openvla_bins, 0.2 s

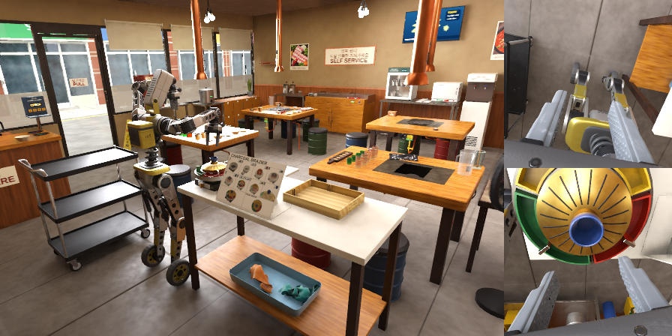R -262 -157 2062, -8 99 10, 89 12 -43, 64. L -611 -471 2464, 3 94 33, 74 20 -64, 46. Base. Camera 798, -3 -94 -33

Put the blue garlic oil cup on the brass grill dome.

116 95 119 128 128 128 149 128 128 128 128 128 128 106 128 128 128
